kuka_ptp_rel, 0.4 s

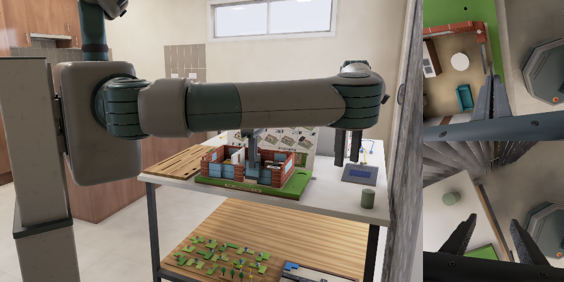R joints 92 38 -84 80 -90 97 -52, 704 -281 178, 0 0 -100, -100 -7 0, 66. L joints 82 21 -83 98 -97 95 19, 595 45 92, 0 0 -100, -83 -55 0, 3. Torso joints 687. Base. Camera -97 -874 478, 47 85 -25, 87 -49 -2

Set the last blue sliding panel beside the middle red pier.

L: PTP_REL {A1 0.15, A2 -0.68, A3 -0.53, A4 -1.31, A5 0.50, A6 0.98, A7 -0.51}
L: GRIP(0.0)
